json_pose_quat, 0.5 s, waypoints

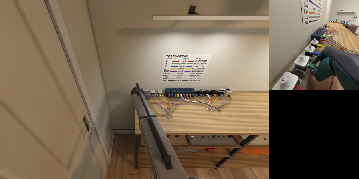R 845 -232 895, 53 -16 -83, -29 -96 0, 0, tips 12 39 120, 15 64 122, 7 33 70, -8 29 64, -17 31 57. Base. Camera 33 146 1704, 74 -23 -63, -30 -95 0
{"arm": {"position": [0.845, -0.232, 0.895], "rotation": [0.042, 0.947, -0.139, 0.287], "gripper": 0.000, "thumb": [0.012, 0.039, 0.120], "index": [0.015, 0.064, 0.122], "middle": [0.007, 0.033, 0.070], "ring": [-0.008, 0.029, 0.064], "little": [-0.017, 0.031, 0.057]}, "base": [0.000, 0.000, 0.000]}

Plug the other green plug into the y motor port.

{"arm": {"position": [0.854, -0.232, 0.892], "rotation": [0.041, 0.947, -0.136, 0.288], "thumb": [0.019, 0.067, 0.105], "index": [0.022, 0.030, 0.109], "ring": [-0.008, 0.030, 0.063], "little": [-0.016, 0.031, 0.057]}, "base": [0.000, 0.001, 0.000]}
